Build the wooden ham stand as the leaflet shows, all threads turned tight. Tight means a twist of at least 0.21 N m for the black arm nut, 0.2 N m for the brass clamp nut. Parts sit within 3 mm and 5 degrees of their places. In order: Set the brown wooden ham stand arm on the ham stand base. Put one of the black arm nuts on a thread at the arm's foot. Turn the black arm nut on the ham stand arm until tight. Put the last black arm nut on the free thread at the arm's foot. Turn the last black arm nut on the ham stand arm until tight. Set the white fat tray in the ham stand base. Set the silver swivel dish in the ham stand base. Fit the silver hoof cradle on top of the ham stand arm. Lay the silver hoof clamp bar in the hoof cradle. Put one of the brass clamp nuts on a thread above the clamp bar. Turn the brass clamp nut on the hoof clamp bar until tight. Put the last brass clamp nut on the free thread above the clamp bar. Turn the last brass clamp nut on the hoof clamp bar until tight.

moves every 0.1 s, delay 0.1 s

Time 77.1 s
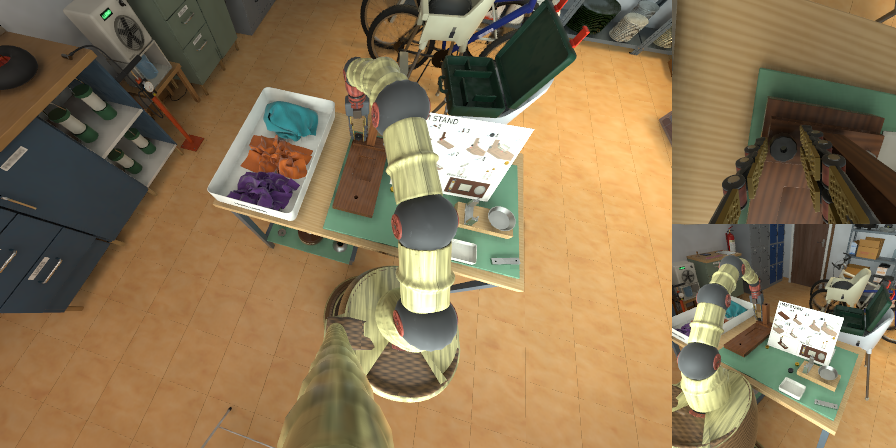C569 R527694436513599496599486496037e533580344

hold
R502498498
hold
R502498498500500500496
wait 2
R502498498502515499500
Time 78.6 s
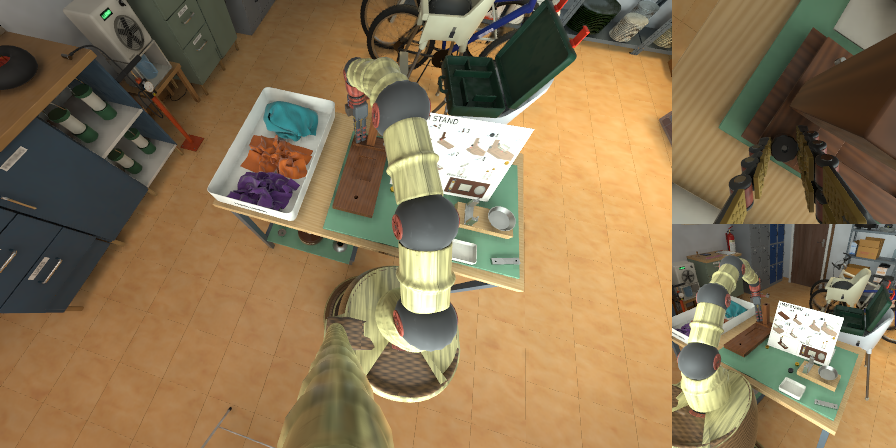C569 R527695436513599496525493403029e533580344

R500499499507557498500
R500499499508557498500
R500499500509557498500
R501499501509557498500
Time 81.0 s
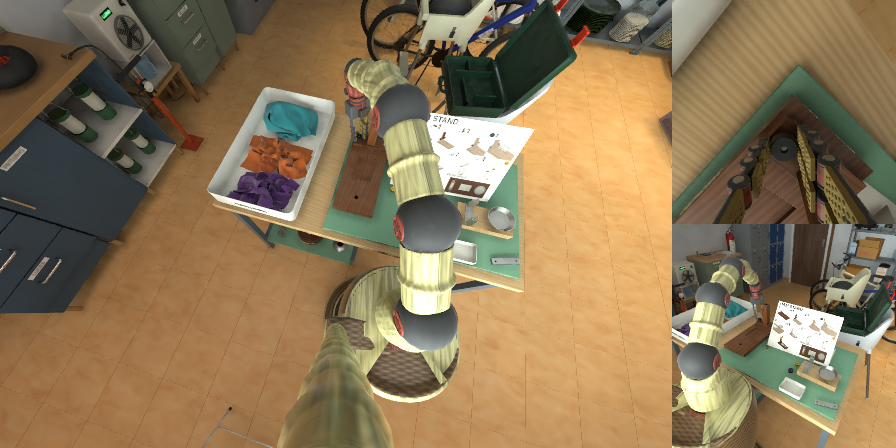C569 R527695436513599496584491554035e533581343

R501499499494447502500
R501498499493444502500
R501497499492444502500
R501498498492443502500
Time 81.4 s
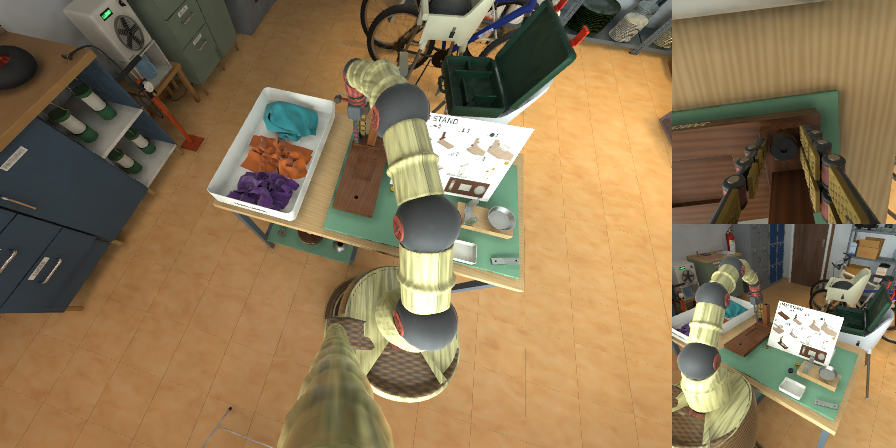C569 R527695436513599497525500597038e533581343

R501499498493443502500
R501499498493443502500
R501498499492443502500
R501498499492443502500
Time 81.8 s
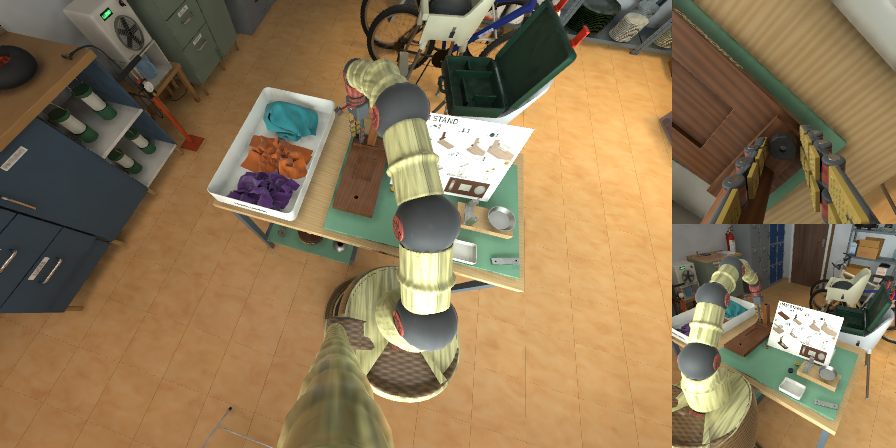C569 R526695436514599497443511582038e533581343

R501498499493444502500
R501498498493444502500
R501497499493443502500
R501498499492443502500
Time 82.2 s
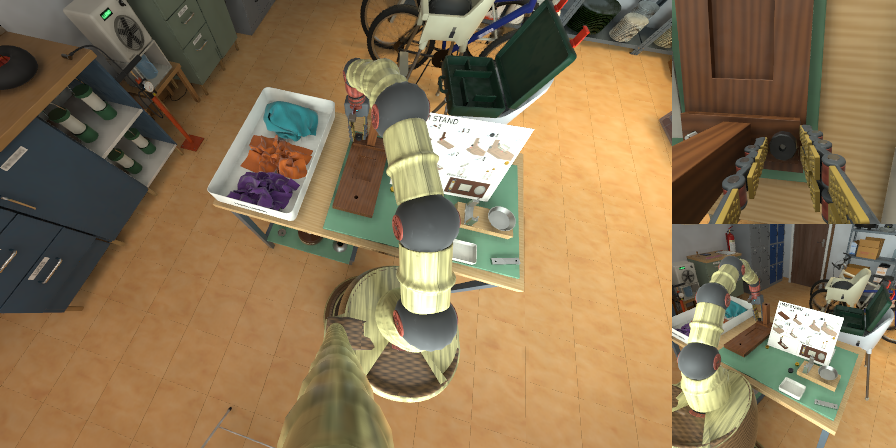C569 R527695436514599496401514509038e533581344

R501498499492443502500
R501499499493443502500
R501498498493443502500
R501498498493443502500
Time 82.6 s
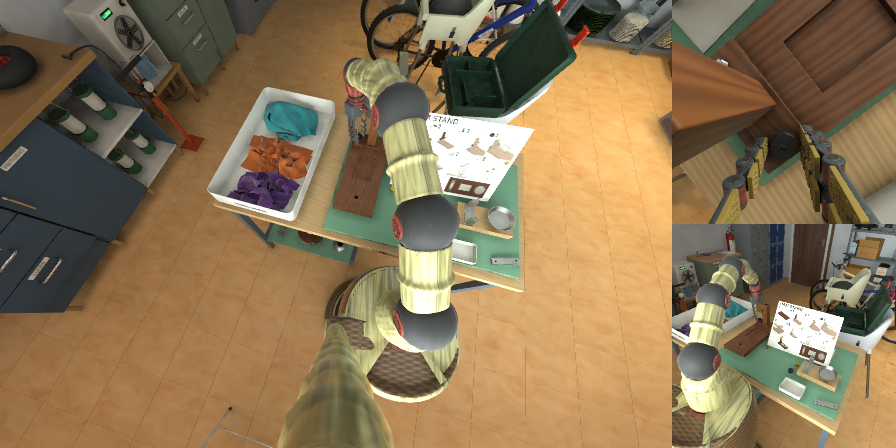C569 R527695436514599496429507430038e533581344

R501498499493444502500
R501498499492444502500
R501498498493445502500
R501498499494452502500
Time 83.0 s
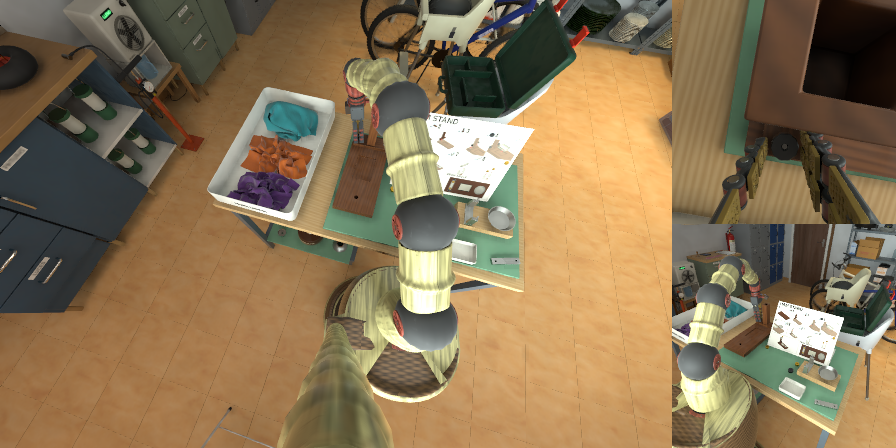C569 R527695436514599496506495400038e533581344

R501497499495462501489
R501498499497479501500
hold
R501498498
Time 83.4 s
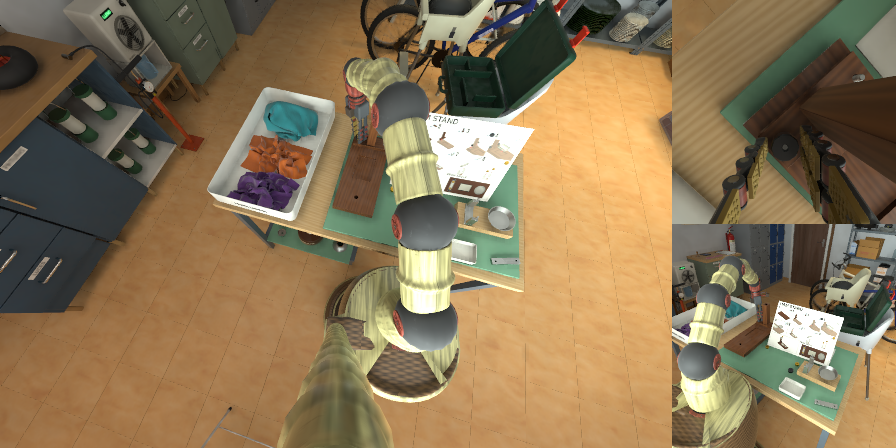C569 R527695436514599496558489419038e533581344

R500498498501500500500
hold
hold
R500497499500500500496
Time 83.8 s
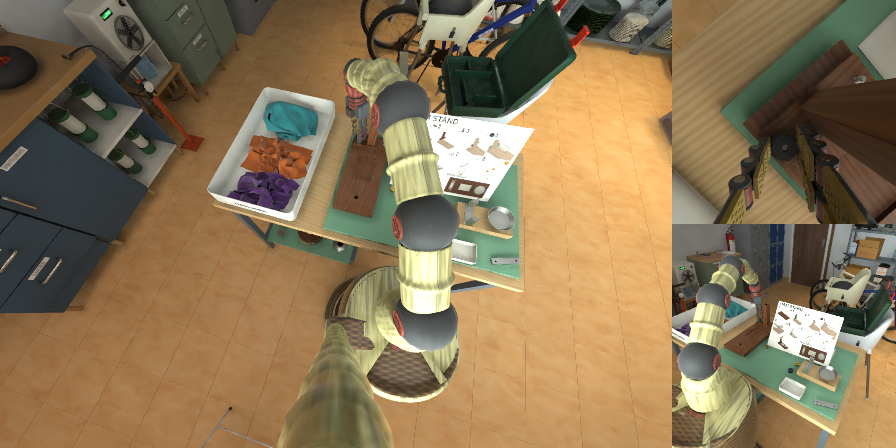C569 R527695436514599497558489420030e533580344

hold
hold
R501497499502514500500
R500497499504529499500
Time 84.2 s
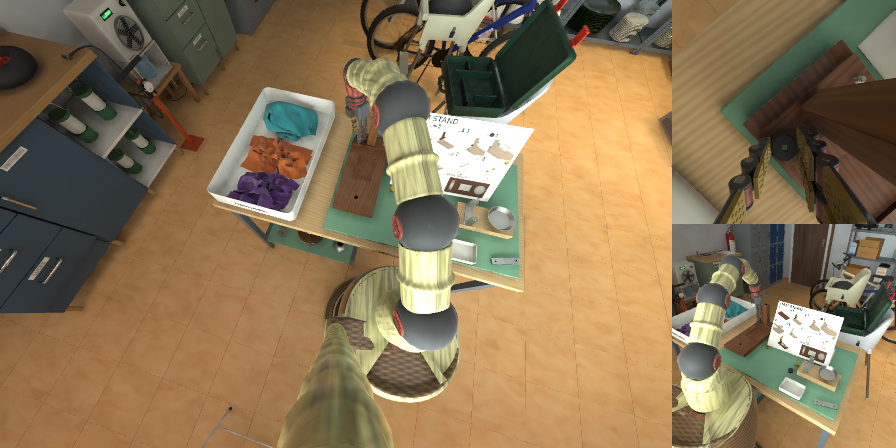C569 R527695436514599497557490418030e533580344

R500498499505541499500
R500498499506548499500
R500498499507552499500
R500498499508553498500
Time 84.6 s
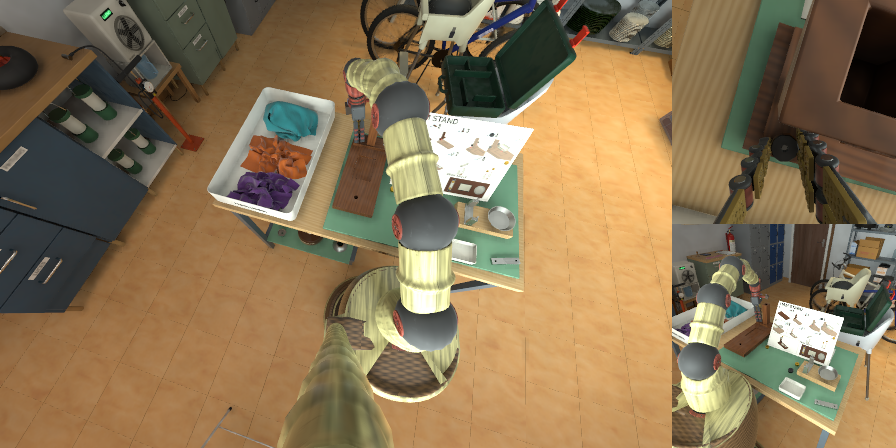C569 R527695436514599496496496400030e533581344

R500498499508553498500
R499498499507553498500
R500499499507553499500
R500499500508553498500
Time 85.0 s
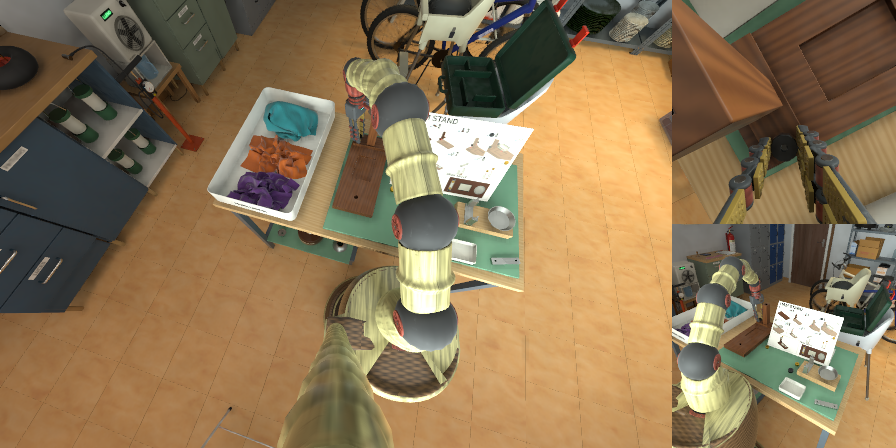C569 R527695436514599495426507433030e533581344

R500498500509553498500
R500498500509553498500
R500498500508554498500
R500498500508554498490
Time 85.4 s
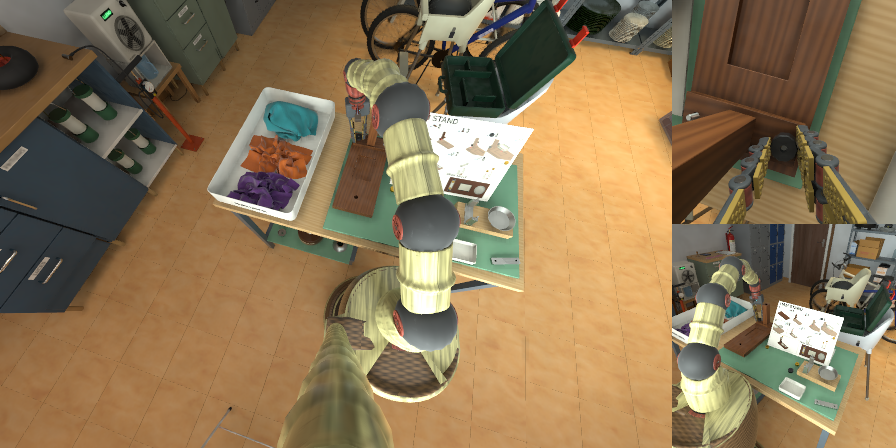C569 R527695436513599496401513507030e533581344

R500498500508553498500
R500498500508553498500
R501498500507553498500
R501498500507552498500
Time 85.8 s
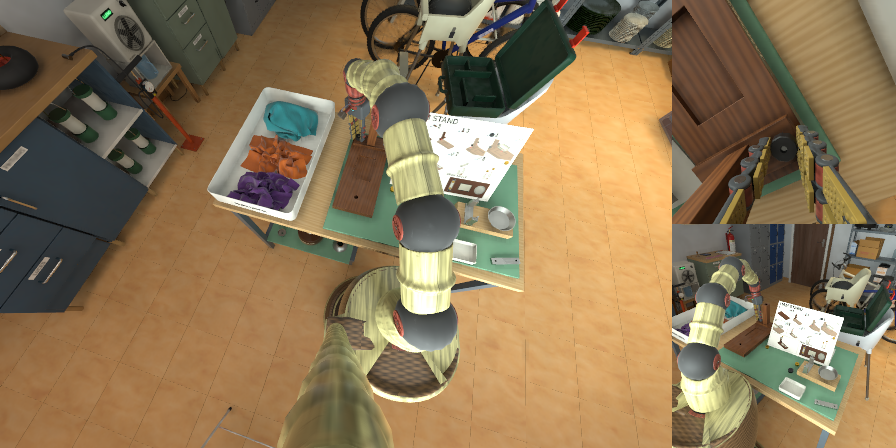C569 R526695436513599496437512577030e533581344

R501498500507545498500
R501497500506536498500
R502497500505531499500
R502497500505528499500
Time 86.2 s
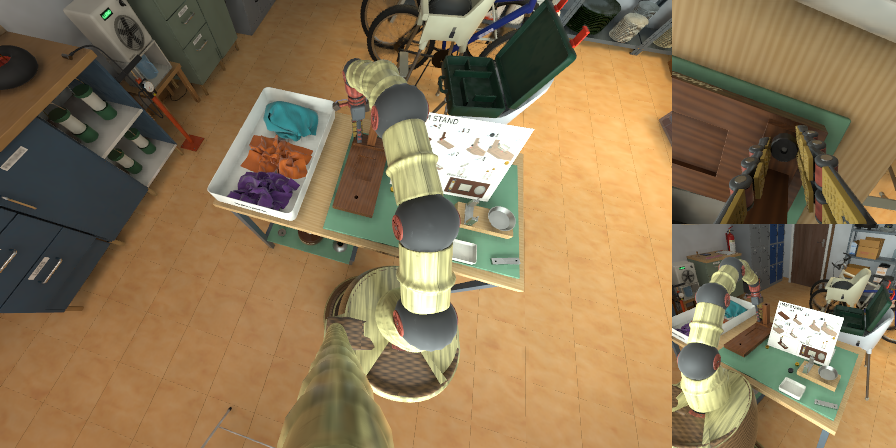C569 R526695436514599496495505600029e533582344

R502497500505527499500
R502497499504526499500
R502497499504526499500
R502497499504525498500
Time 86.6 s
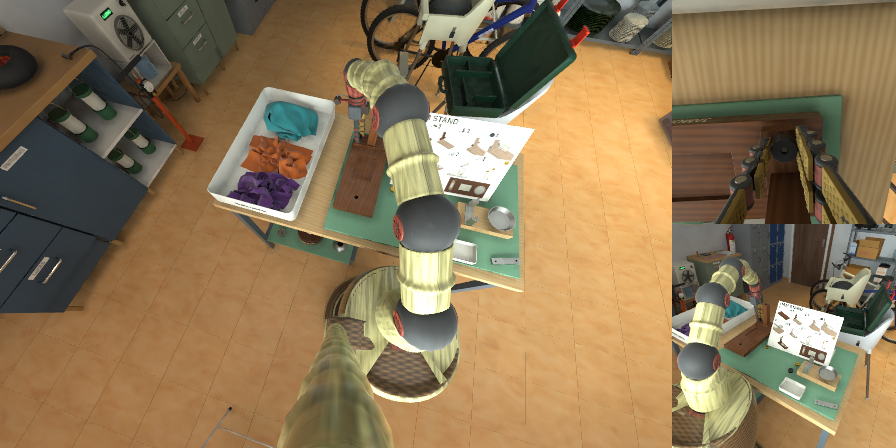C569 R526695436513599496533500594029e533582344

R502497499503516498500
R503496498501507499500
hold
hold
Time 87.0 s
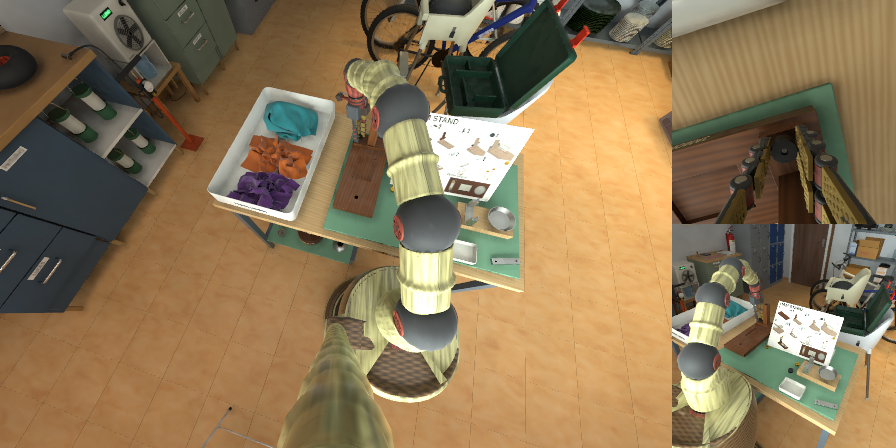C569 R527695436513599496551497586028e533581343

hold
R502496498502510499500
R502496498503518499500
R501496498502514499500
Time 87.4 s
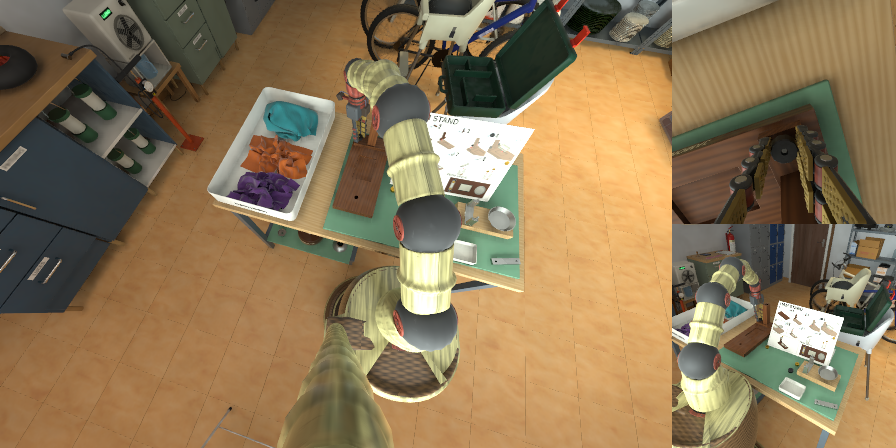C569 R527695436513599496558496581029e533581343

hold
hold
R501498498500500500500
hold
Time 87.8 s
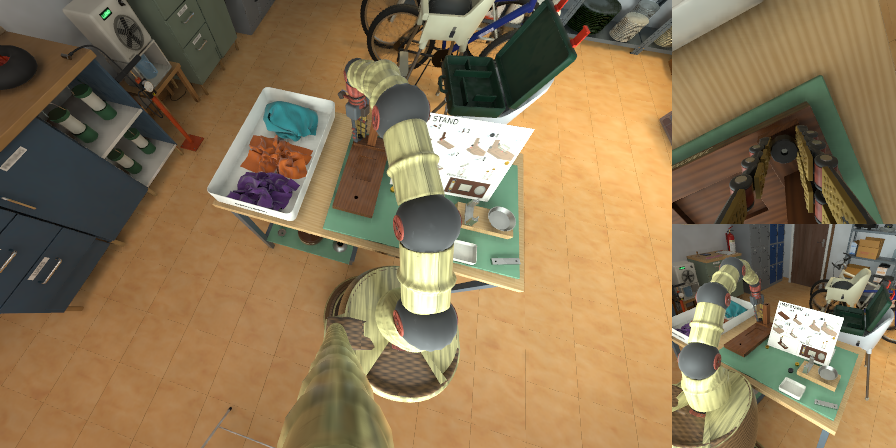C569 R527695436513599496564495577028e533581343

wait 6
R501498498500500500510
R501497498
R501497497501501499500
hold
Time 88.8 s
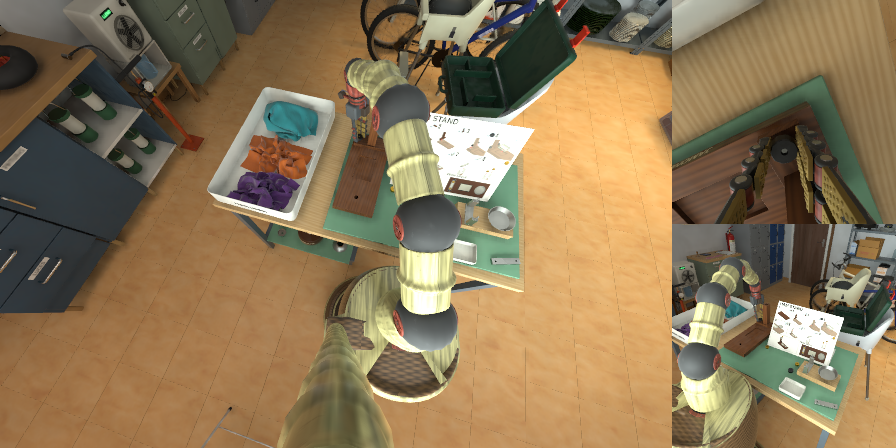C569 R527695436513599496564495577028e533582343

hold
R501497499
hold
hold
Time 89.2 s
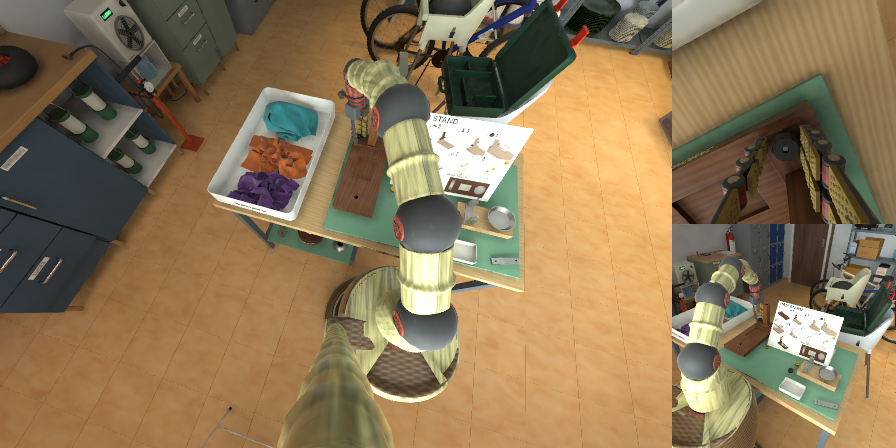C569 R527695436513599497564494576039e533581343

hold
hold
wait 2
R500498498
R500497497
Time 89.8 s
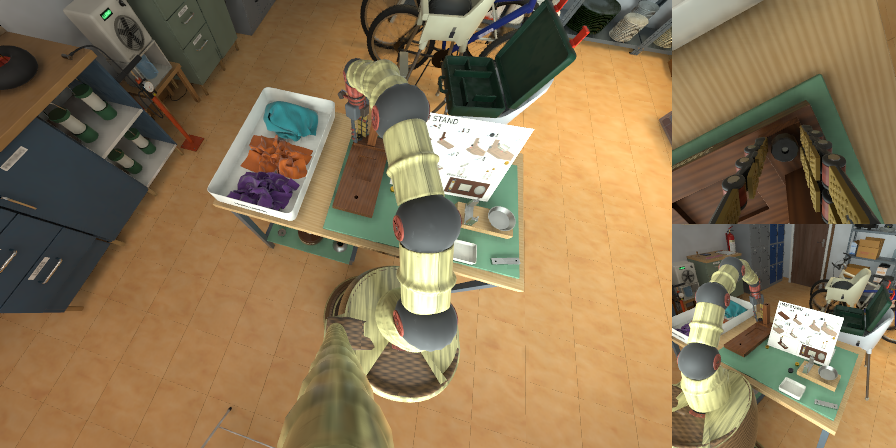C569 R527695436513599497565494576039e533581343

R500497497
hold
hold
hold
R503498499
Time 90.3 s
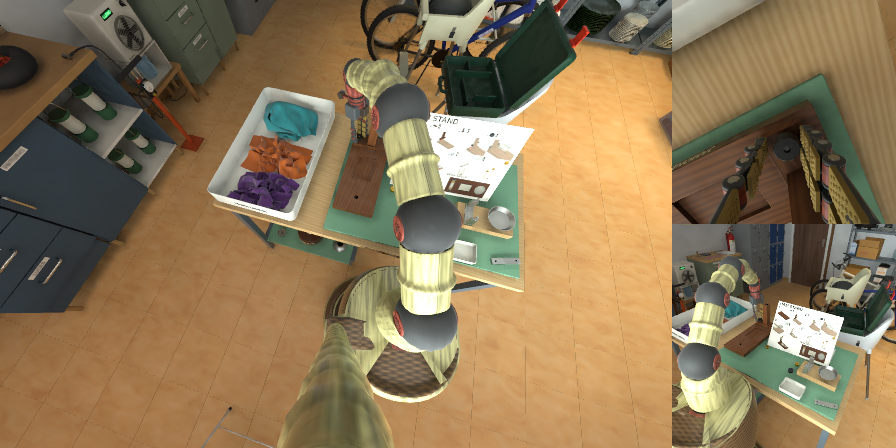C569 R526695435513599497565494576039e533581343

R504498500500500500461
hold
R502498499
hold
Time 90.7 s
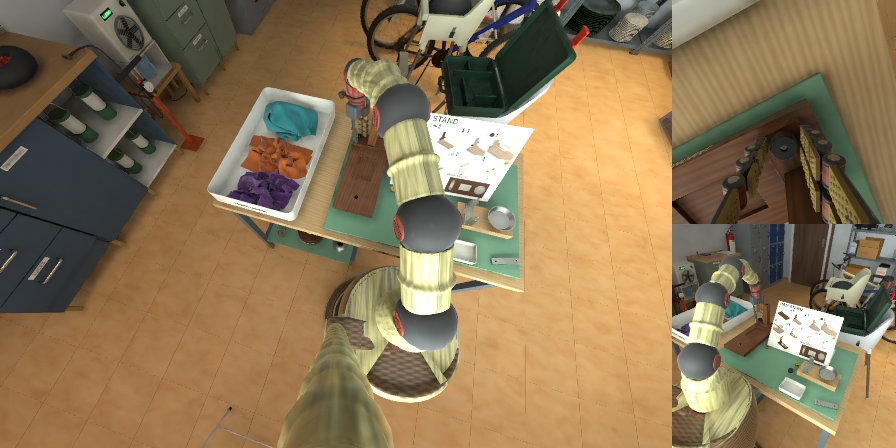C569 R527695436514599496564494576039e533581343

hold
hold
hold
hold
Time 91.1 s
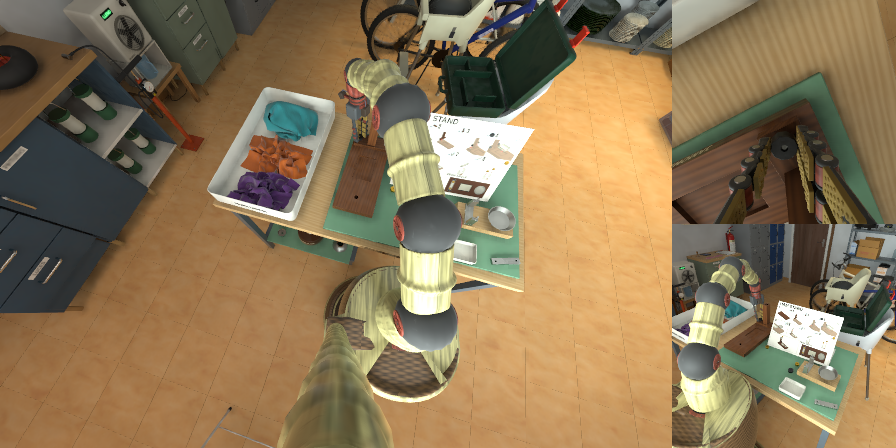C569 R527695436513599496564494576029e534581343

hold
R499498499
R497498499500499500500
R494498499500498500500
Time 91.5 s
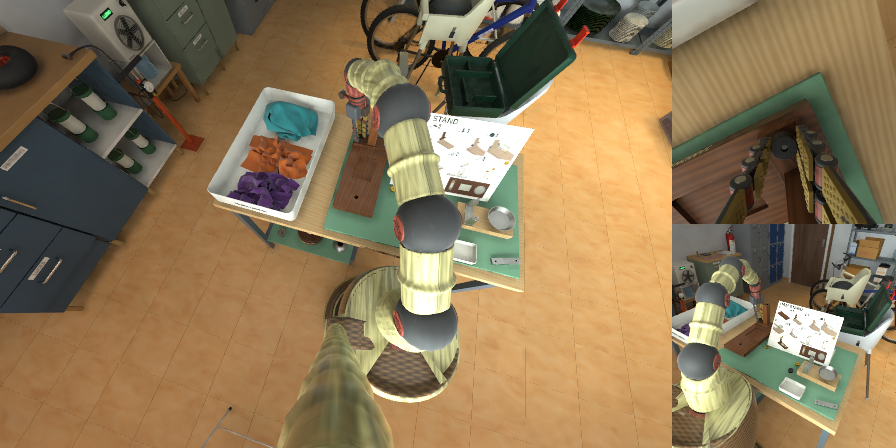C569 R527695436513599496564494576029e533581343

R492498499
R490498499501498500500
R489498499501498500500
R490498499501499500500
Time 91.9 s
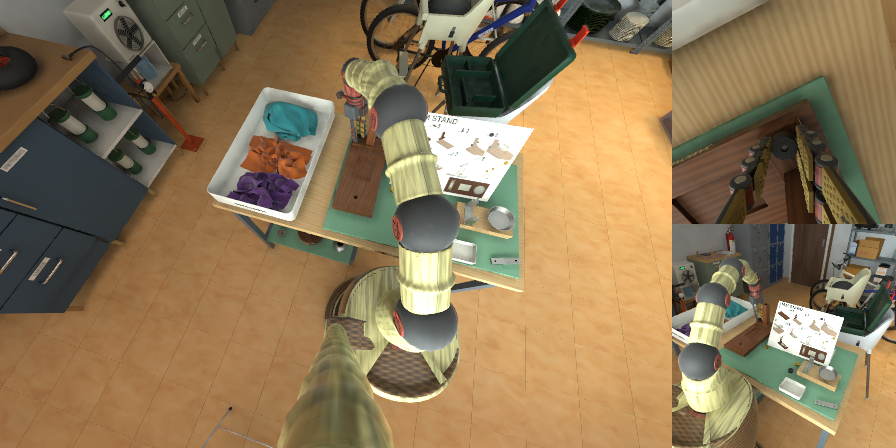C569 R525695436514599496562495578029e532582343

R492498499501499501500
R496498498
R499498498
hold
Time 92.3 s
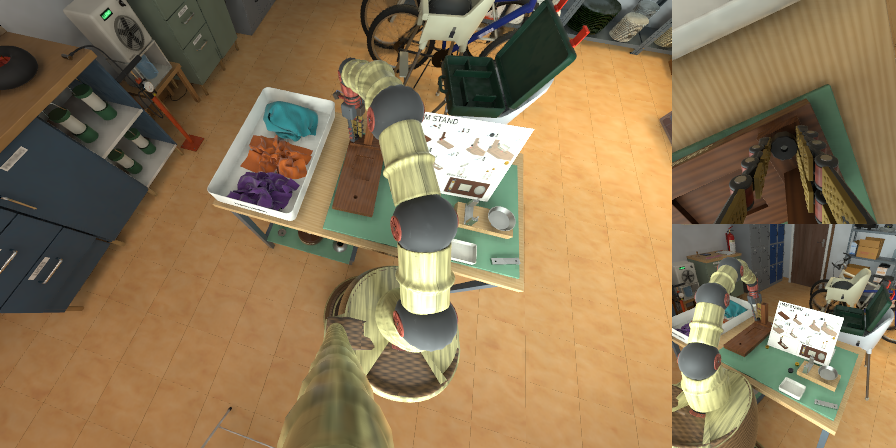C569 R523695436514599496560494580029e531582343

hold
R500498498501501500510
hold
hold
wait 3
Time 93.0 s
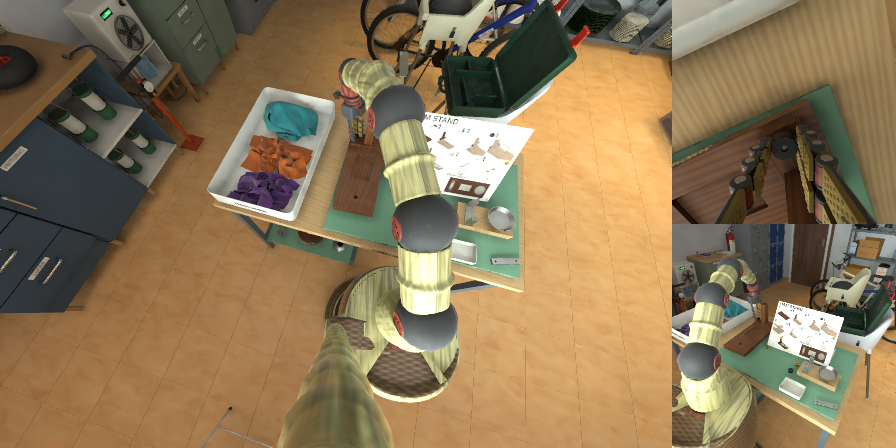C569 R523695436514599497560494580031e531582343

hold
hold
hold
hold
R497486499
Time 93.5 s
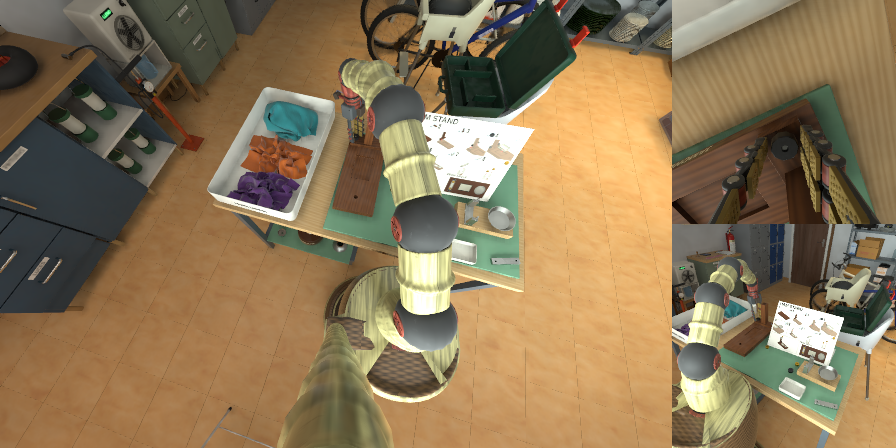C569 R523695436514599497561494579039e531582343

R493475500
R487469498502500500500
R483473491504500500500
R482479478509499499500
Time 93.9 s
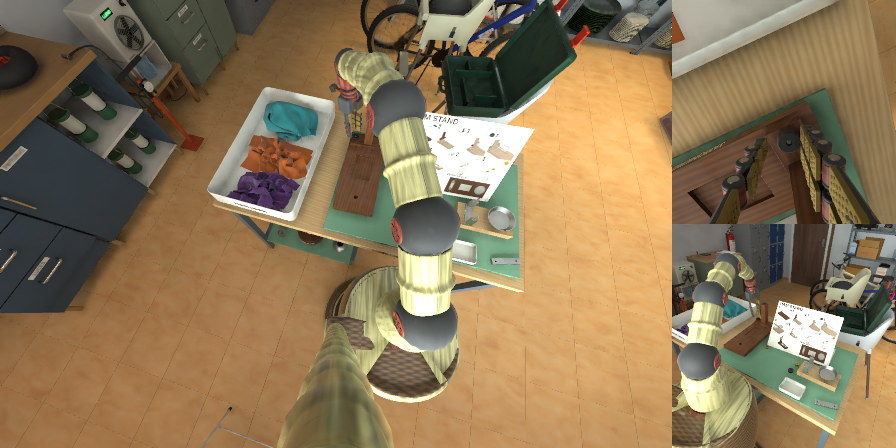C569 R518686435514599499561492579039e530577341

R483485465513497498500
R497490456512494499500
R515494453509490499500
R530499455505487500500
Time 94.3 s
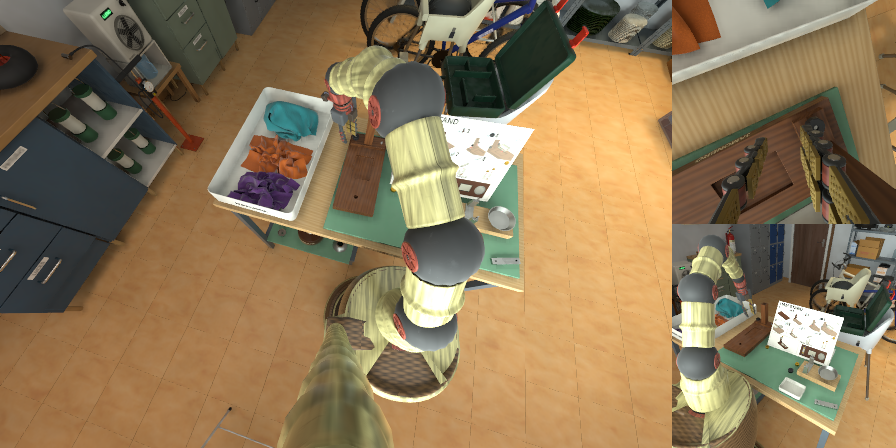C569 R515680421515597517555477581039e528559325

R537501458502486500500
R541502461501486499500
R541502462501486499500
R540502461500486499500
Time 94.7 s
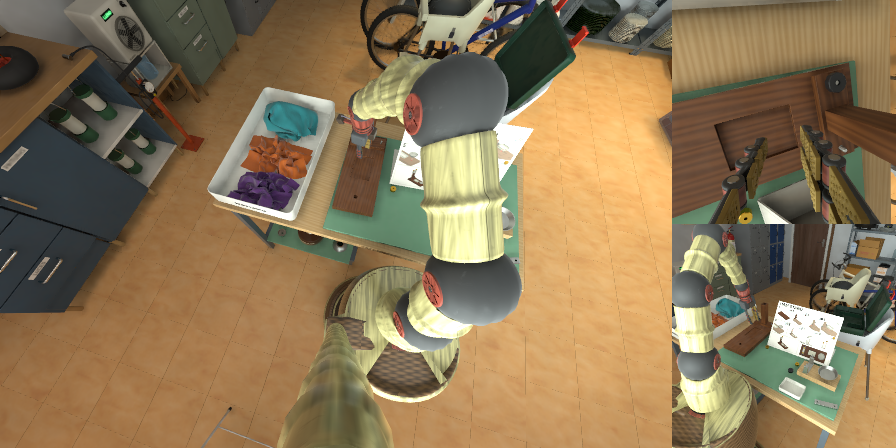C569 R530682403511596525536473589039e536547309

R541502461500487499500
R541502461500487499500
R541502461500486499500
R541502462500485499500
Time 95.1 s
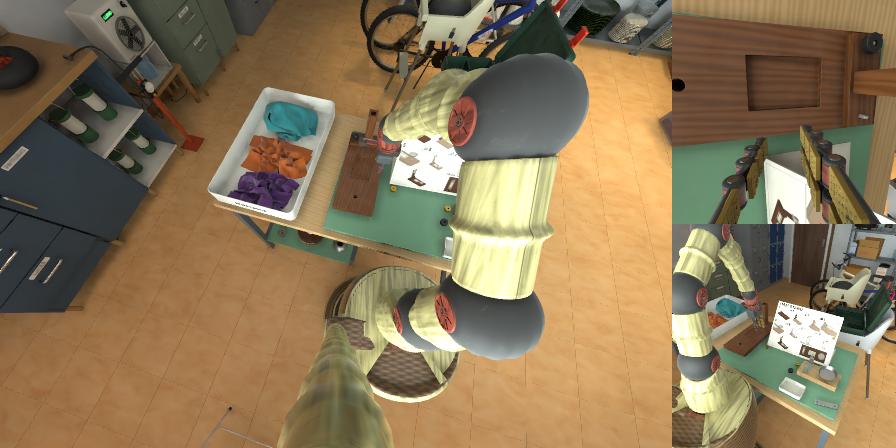C569 R547683387506596528517471594039e545540298

R541502463500485499500
R539502466498485500500
R536502469496484500500
R535502473494484500500
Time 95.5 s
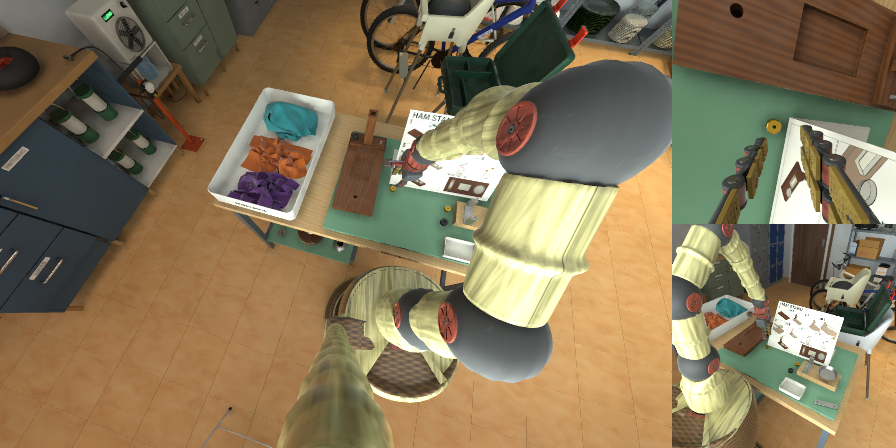C569 R564684372500596528495472596039e553535289

R538505474490484501500
R542509473488485502507
R544511471489489502500
R545512469491492501500
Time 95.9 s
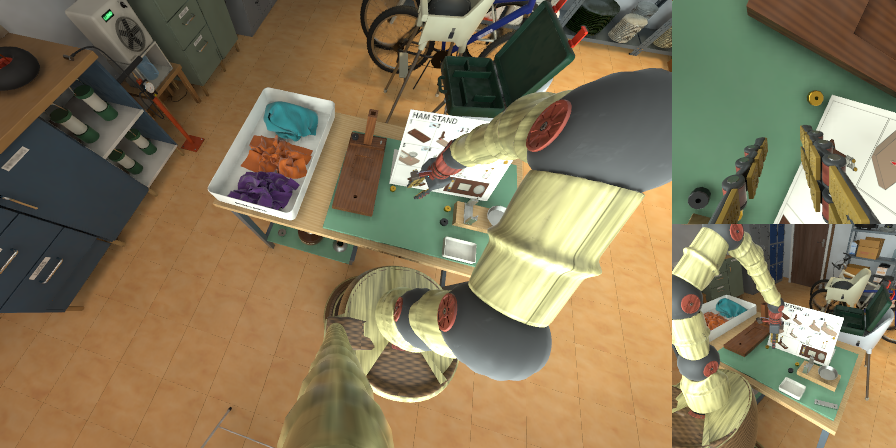C569 R580688360492599514474485595039e562537289

R545511467492493501500
R544511466493493501500
R544511467493494500500
R542511468493494500500
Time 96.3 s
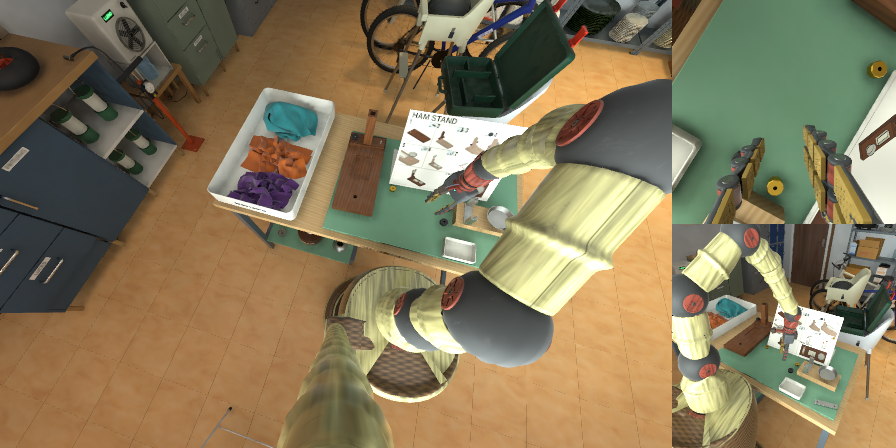C569 R599693346488599503465493593046e573540290

R534509474494495500500
R524506482496496500500
R512502491
R503499497
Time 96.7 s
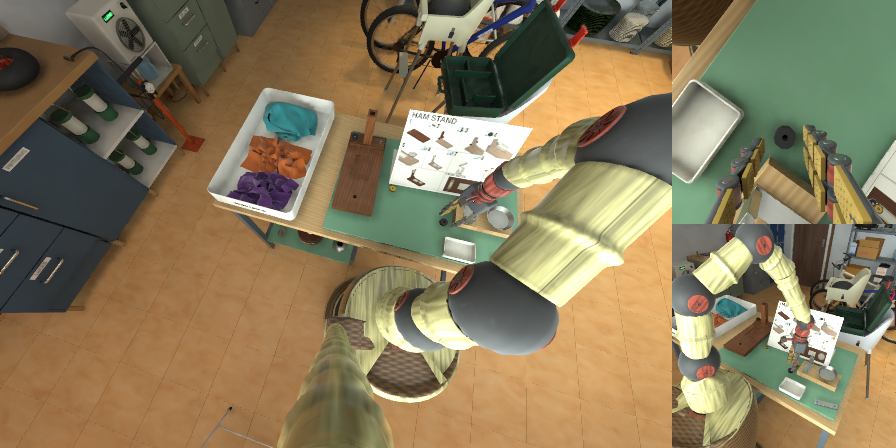C569 R612697336486599495459498591046e582544291

hold
R498499499499500499500
R499499499
hold
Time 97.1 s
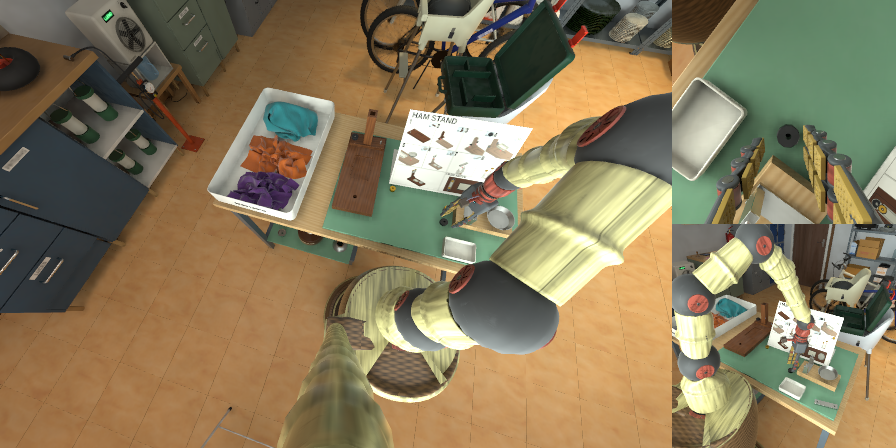C569 R612697336487599494459500591046e583544292

hold
hold
R498499500
R497499500
hold
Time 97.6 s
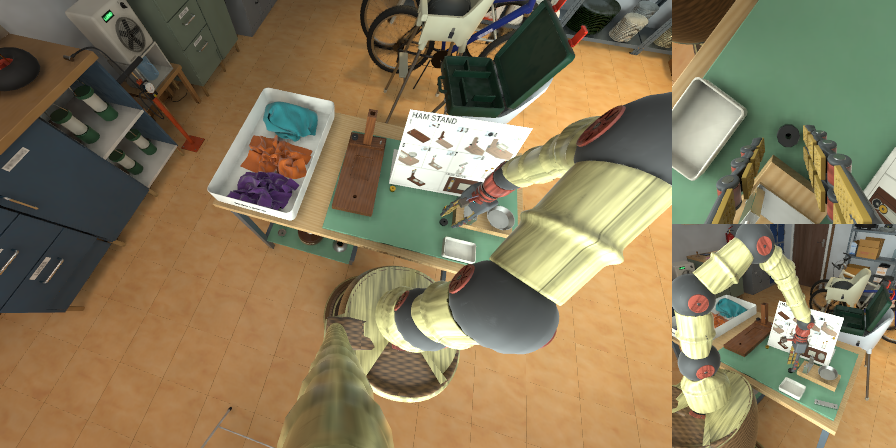C569 R612697336487599494459500591046e582544292

R499498499
hold
R499498499500500500494
R498504500
R497512502
